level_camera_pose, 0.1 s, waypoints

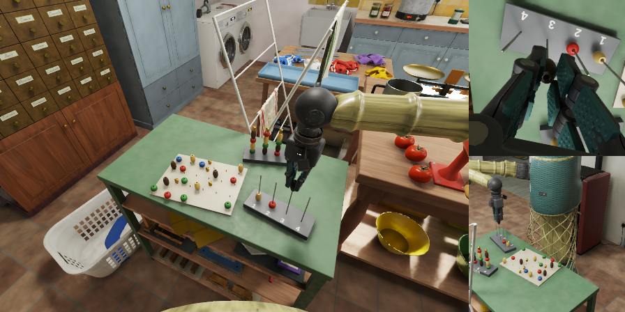R 174 483 426, 0 100 0, -84 0 55, 14. Base. Head 0 43. Camera 680, 0 68 74, 100 0 0
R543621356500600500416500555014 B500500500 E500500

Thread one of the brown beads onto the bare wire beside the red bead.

R543625357500600500416500555011 B501500500
